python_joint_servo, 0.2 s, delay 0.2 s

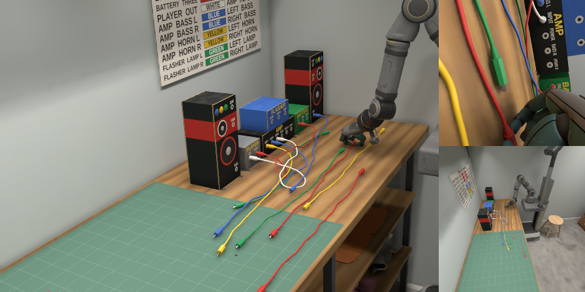R joints -2 35 8 136 47 -45 -57, 435 -32 1, 6 -51 -86, 100 6 4, 3, tips 14 27 90, 15 50 91, 6 36 62. Torso joints 546. Base. Camera -145 1584 664, 54 -77 -35, -83 -55 -7
arm.servo_j([-0.027, 0.606, 0.143, 2.369, 0.823, -0.778, -0.993])
arm.gripper.move(0.003)
arm.move_thumb(0.014, 0.027, 0.090)
arm.move_index(0.015, 0.050, 0.091)
arm.move_middle(0.006, 0.036, 0.062)
torso.move(0.546)
base.move(0.000, 0.000, 0.000)

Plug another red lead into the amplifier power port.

arm.servo_j([-0.028, 0.614, 0.143, 2.369, 0.822, -0.780, -0.991])
arm.gripper.move(0.000)
arm.move_thumb(0.015, 0.034, 0.087)
arm.move_index(0.016, 0.044, 0.088)
arm.move_middle(0.006, 0.036, 0.058)
